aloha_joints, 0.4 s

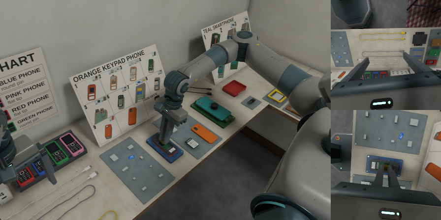R joints 91 32 -97 114 -92 73 0, 536 -67 849, 2 17 -99, 99 -13 0, 15. L joints 110 62 -95 98 101 -100 37, 575 429 1027, 0 0 -100, 0 100 0, 128. Torso joints 629. Base. Camera 134 476 1616, 44 -59 -67, -78 -63 4
[1.917, 1.079, -1.665, 1.715, 1.763, -1.754, 0.647, 1.00, 1.587, 0.557, -1.701, 1.996, -1.610, 1.281, -0.004, 0.11, 0.629, 0.000, 0.000, 0.000]

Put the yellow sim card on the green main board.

[1.917, 1.079, -1.665, 1.715, 1.763, -1.754, 0.647, 1.00, 1.579, 0.553, -1.706, 1.989, -1.619, 1.276, -0.006, 0.10, 0.629, 0.000, 0.000, 0.000]
